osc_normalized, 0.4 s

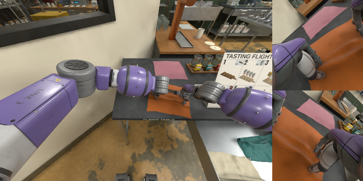R 487 -290 865, 2 0 -100, 99 -17 2, 33, tips 15 7 124, 21 60 125, 3 50 126, -12 48 122. L 516 -132 865, 1 -1 -100, -99 17 -2, 21, tips 15 -15 125, 21 -51 126, 4 -50 126, -12 -49 122. Base. Head 0 50. Camera 156 0 1330, 64 0 -77, 0 -100 0

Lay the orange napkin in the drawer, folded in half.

[0.000, 0.000, 0.000, 0.000, 0.000, 0.000, 0.86, 0.006, 0.127, -0.012, 0.000, -0.056, -0.015, 0.001, -0.006, -0.006, 0.000, 0.010, -0.001, 0.001, -0.003, -0.004, -0.002, -0.004, 0.000, 1.00, 0.007, -0.113, -0.013, -0.006, 0.036, -0.017, -0.001, 0.003, -0.009, 0.000, 0.000, 0.000, 0.000, 0.000, 0.000, 0.000, 0.000]
